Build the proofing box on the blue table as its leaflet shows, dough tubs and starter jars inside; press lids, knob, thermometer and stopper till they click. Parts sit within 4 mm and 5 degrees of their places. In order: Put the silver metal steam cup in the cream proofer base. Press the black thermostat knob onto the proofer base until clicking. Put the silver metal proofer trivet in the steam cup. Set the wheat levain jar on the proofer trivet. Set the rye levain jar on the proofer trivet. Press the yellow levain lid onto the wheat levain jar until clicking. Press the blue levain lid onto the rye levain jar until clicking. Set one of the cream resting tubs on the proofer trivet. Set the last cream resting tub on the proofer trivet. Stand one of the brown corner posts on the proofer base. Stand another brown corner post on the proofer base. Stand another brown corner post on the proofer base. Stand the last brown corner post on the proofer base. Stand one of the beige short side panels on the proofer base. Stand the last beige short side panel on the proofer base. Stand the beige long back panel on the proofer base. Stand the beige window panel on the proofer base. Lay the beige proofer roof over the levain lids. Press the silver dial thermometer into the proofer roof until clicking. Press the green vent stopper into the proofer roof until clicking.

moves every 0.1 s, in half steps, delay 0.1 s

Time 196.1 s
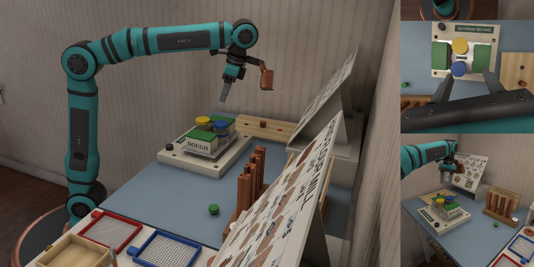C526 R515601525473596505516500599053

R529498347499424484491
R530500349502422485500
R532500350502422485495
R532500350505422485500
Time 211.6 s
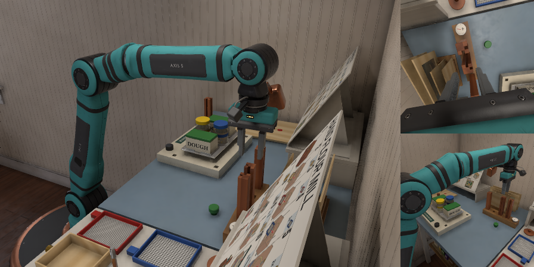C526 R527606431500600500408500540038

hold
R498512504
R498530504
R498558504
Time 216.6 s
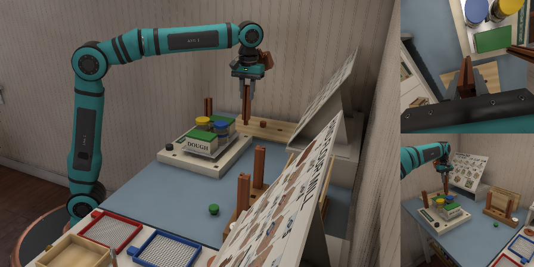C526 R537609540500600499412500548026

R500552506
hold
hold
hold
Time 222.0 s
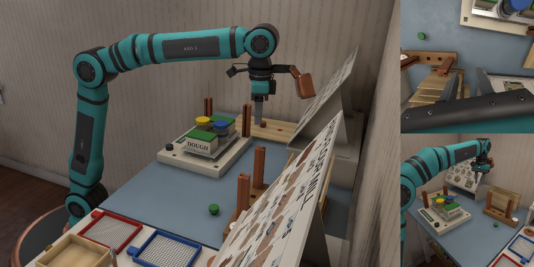C526 R537601471500600501518499598038

R495524402497538500500
R496530442497520500500
R497522476
hold
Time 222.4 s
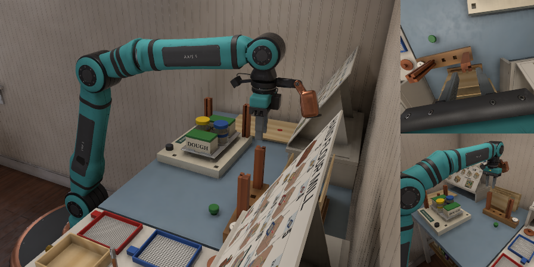C526 R537605455500600501539499592038

hold
R499500501
hold
hold
hold
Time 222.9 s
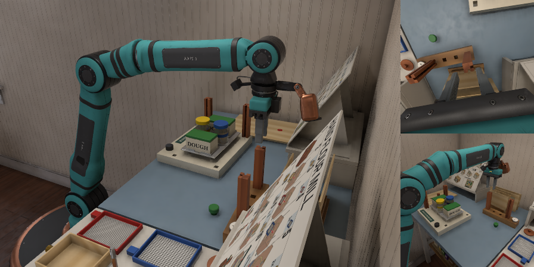C526 R537606454500600500539500592038

hold
R498498507
hold
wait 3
R499512501
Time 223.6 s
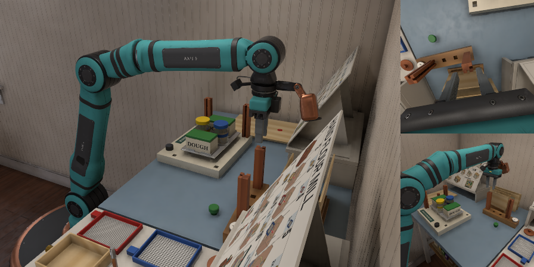C526 R537606455500600500539500592038

R499530501
R499556501
R497574503
R497580503
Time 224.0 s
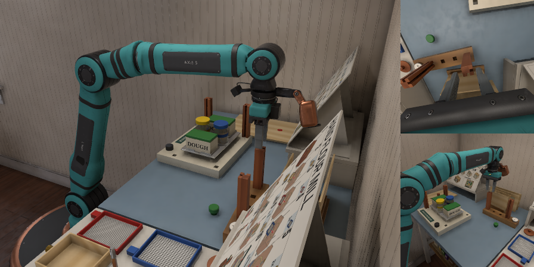C526 R537612455500600500539500592038

R497574503
R498556504
R498538504
R499520501
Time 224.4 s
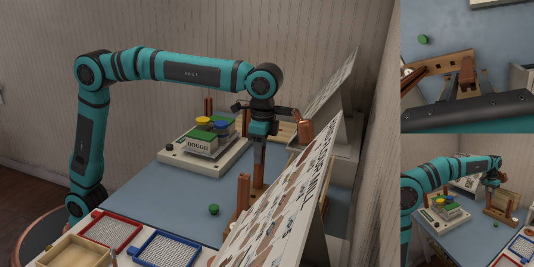C526 R537624455500600500539500592038

R499508501
hold
R499498501500502500462
hold
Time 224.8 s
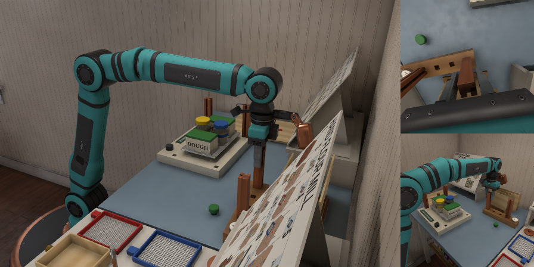C526 R537626455500600500539500592037

hold
hold
R497496503
R497486503
R497472503
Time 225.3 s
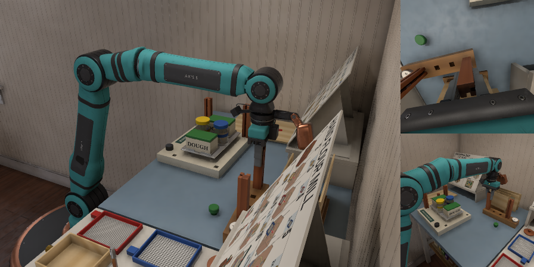C526 R537626455500600500540500592026

R497450503
R500434503
R500434503
R499446501
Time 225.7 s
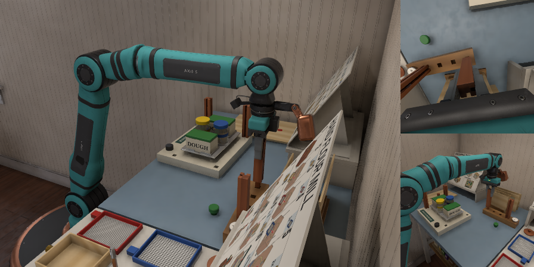C526 R537618455500600500540500592026

R497466503
hold
hold
hold
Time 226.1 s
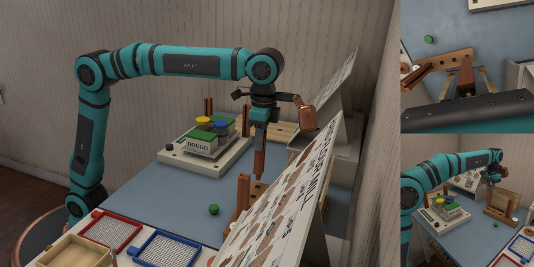C526 R537613455500600500540500592026

hold
R496478504
R488456508
R463430522
R433416542
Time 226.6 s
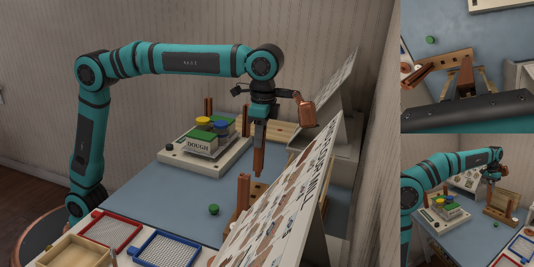C526 R535608456500600500540500592026

R396416564500504500500
R370428580500506500500
R354448589500508500500
R345462594500508500500
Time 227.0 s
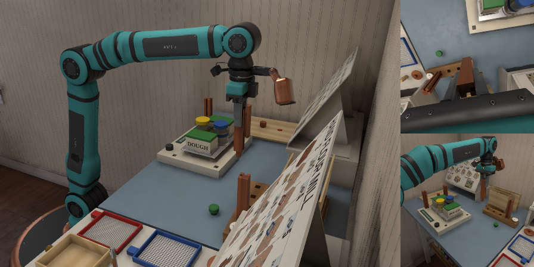C526 R520597466500600500542500591026

R345476600500508500500
R346484604500508500500
R351494610501508501500
R357506616501506501500
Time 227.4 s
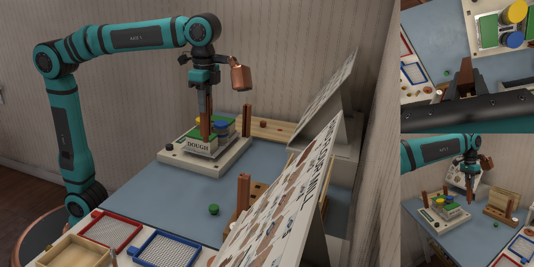C526 R495593481501600500546500589026

R371532617501504501500
R387562610
R415594588501502501500
R443614562
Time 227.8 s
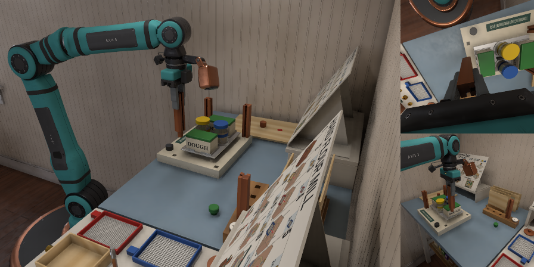C526 R474600500500600500548500588026

R467608535
R484586518
R493550507
hold
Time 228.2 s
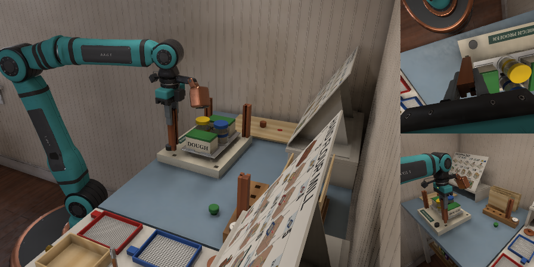C526 R469616506499600500548500588026

R497506500
hold
hold
hold
hold
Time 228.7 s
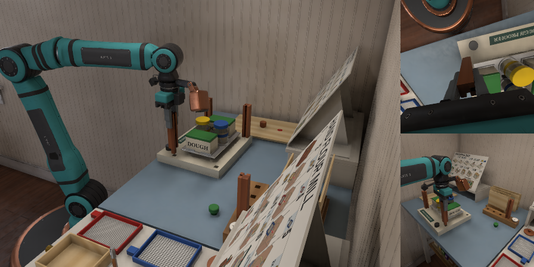C526 R469618506499600500548500588026

hold
R499498499
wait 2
R499498499
R500498497
R502500496
R501504499
R500510500
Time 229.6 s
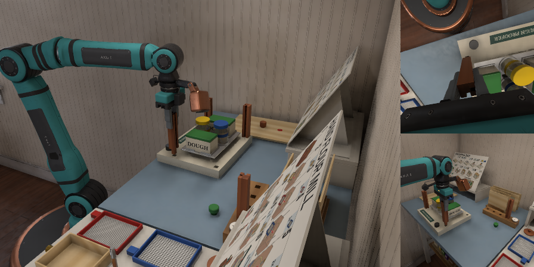C526 R469618505499600500548500588026

R497512500
R497512500
R497512500
R499512501
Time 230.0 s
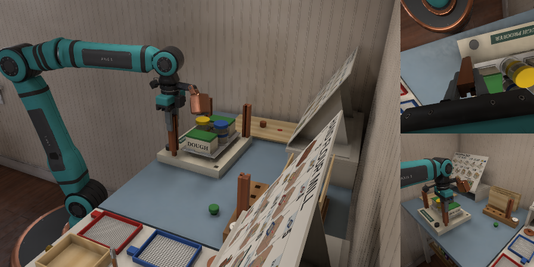C526 R469621505499600500548500588026

R497514500
R499514499499500499500
R499514499
R499514499
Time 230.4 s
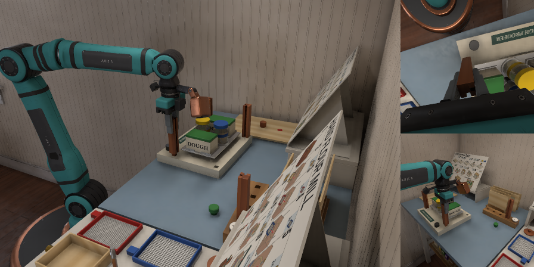C526 R469623505500600501548500588026

R500514500
R500512500
R499510499
hold
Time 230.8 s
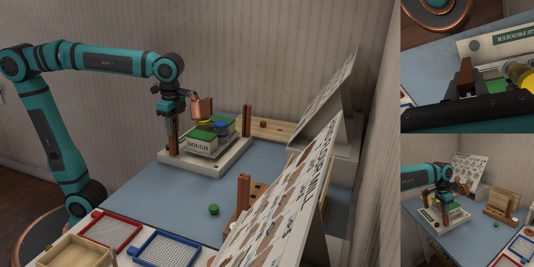C526 R469626505499600501548500588026

R499502499
hold
hold
R497498500500500500500
hold
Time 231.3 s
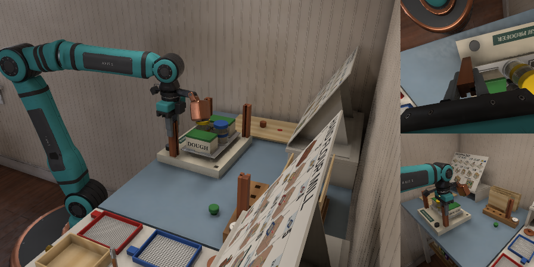C526 R469626505499600501548500588026

R497498500
hold
R497498500500500500512
hold
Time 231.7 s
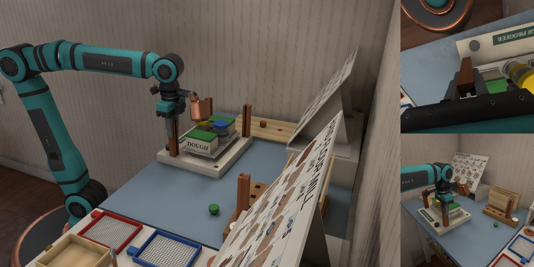C526 R469626505500600501548499588026

hold
hold
R500492500
R500478500499500499500
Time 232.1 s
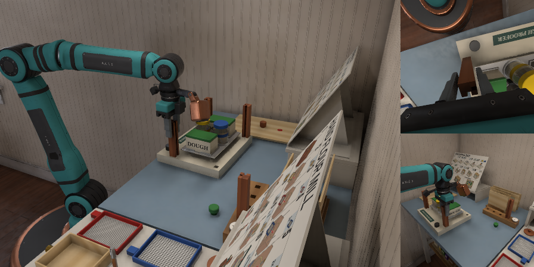C526 R469626505500600501548499588038

R500454500
R499422501
R503400492
R514394471
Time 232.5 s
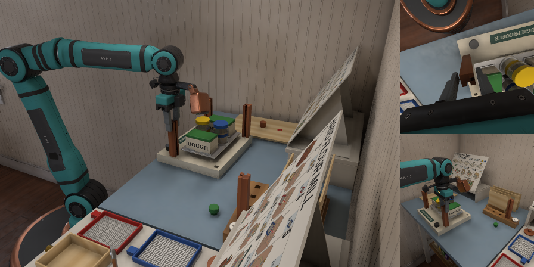C526 R469618505500600500548500588038

R533406444499498501500
R554426408
R570446380500496500500
R579464364500496500500
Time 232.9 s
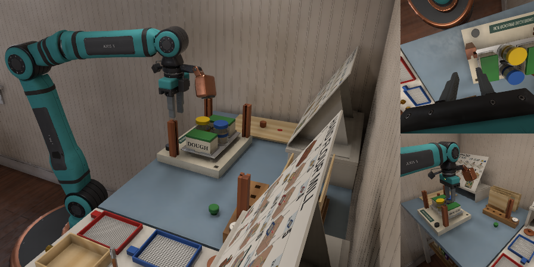C526 R477602493500600500547500588038

R582478356500494500500
R585488353
R587496352497494500500
R587498352497494500500
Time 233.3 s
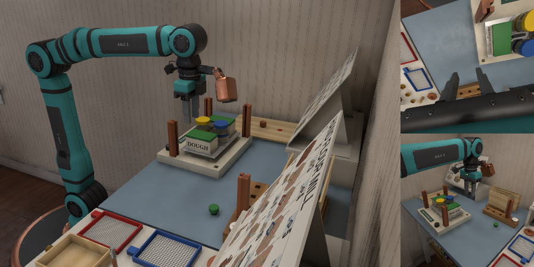C526 R489600473500600501545499589038

R587500352499494499500
R587500352499494499500
R587500352499494499500
R587502352
